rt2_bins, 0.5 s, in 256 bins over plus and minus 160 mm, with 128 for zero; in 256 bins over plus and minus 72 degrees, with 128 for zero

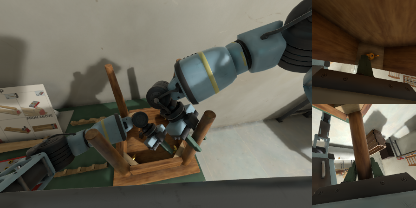R 313 -155 253, -46 -61 -64, 80 -61 1, 37. L 346 -77 80, -49 -65 -58, 80 -61 1, 0. Base. Camera 170 -3 614, 66 -3 -75, -5 -100 0

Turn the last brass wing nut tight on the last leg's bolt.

0 127 128 128 128 128 128 193 146 116 99 128 128 128 255 128 128 128
